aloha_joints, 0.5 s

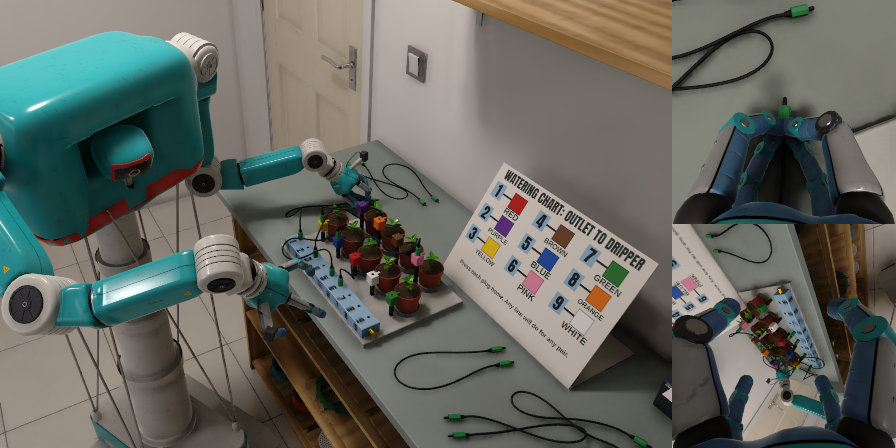R joints 56 22 -31 74 72 -78 -137, 565 -38 247, 13 63 -76, -99 6 -12, 100, tips 0 -57 124, 57 0 123, 0 57 123, -57 0 123. L joints -7 -5 43 110 1 -58 136, 312 586 26, 49 49 -72, 86 -12 50, 1, tips 0 6 118, 5 0 117, 0 -9 120, -10 0 120. Torso joints 566. Base. Camera 1094 -652 1003, -47 66 -59, 81 58 0
[-0.117, -0.081, 0.750, 1.912, 0.014, -1.007, 2.380, 0.01, 0.000, 0.006, 0.118, 0.005, 0.000, 0.117, 0.000, -0.009, 0.120, -0.010, 0.000, 0.120, 0.981, 0.384, -0.545, 1.299, 1.265, -1.355, -2.391, 0.79, 0.000, -0.057, 0.124, 0.057, 0.000, 0.123, 0.000, 0.057, 0.123, -0.057, 0.000, 0.123, 0.566, 0.000, 0.000, 0.000]

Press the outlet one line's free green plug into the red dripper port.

[-0.112, -0.077, 0.754, 1.956, 0.014, -1.056, 2.378, 0.00, 0.000, -0.005, 0.111, -0.013, 0.000, 0.104, 0.000, 0.015, 0.102, 0.014, 0.000, 0.103, 0.981, 0.384, -0.545, 1.300, 1.265, -1.355, -2.391, 0.80, 0.000, -0.057, 0.124, 0.057, 0.000, 0.123, 0.000, 0.057, 0.123, -0.057, 0.000, 0.123, 0.566, 0.000, 0.000, 0.001]
